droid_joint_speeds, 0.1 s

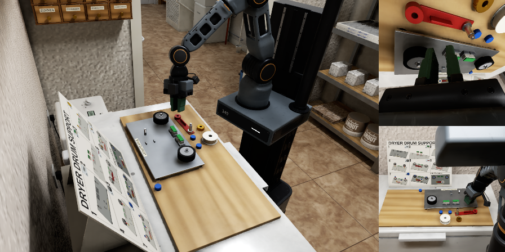R joints 16 12 120 25 43 -54, 457 -56 90, 20 25 -95, -35 92 17, 16. Torso joints 458. Camera 1056 629 657, -57 -58 -58, -74 67 6

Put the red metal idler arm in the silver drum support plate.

[-0.15, 0.04, -0.10, -0.51, 0.18, -0.62, 0.82, 0.000]
